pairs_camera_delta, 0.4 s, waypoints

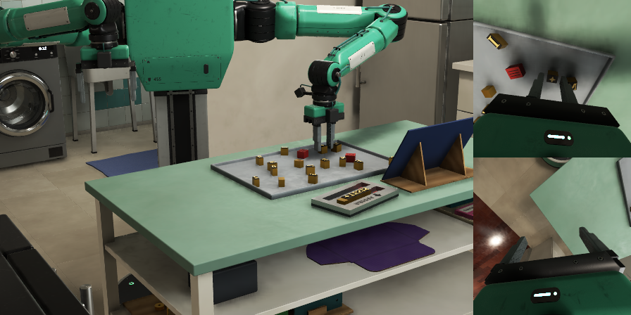R -311 -147 1726, 2 96 29, 99 -5 11, 110. L 249 -34 2042, 2 96 29, 84 -18 52, 34. Base. Camera 1450, -2 -96 -29

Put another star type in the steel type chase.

R: position x=+0 y=+0 z=+0 | L: position x=+0 y=+0 z=+0 grip=-34 | base forward=+0 left=+0 turn_left=+0.0
